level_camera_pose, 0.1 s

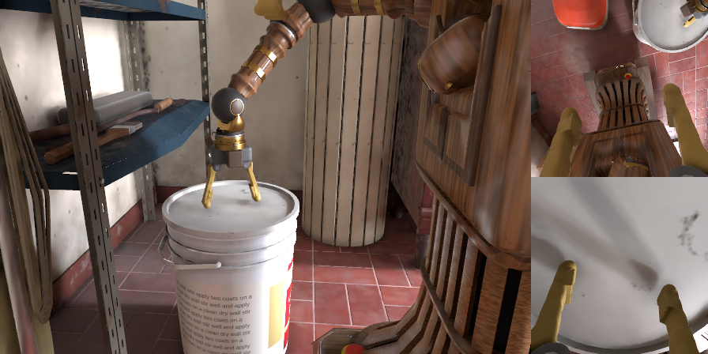R -77 340 857, 0 100 0, 94 0 33, 100. L 8 -38 589, 0 100 0, 10 0 100, 100. Camera 729, 0 32 95, 100 0 0
R481585464500600500594500533100 L502490397500600500510500600100

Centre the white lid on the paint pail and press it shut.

R478580459495599509593502537100 L502491398500600500510500599100
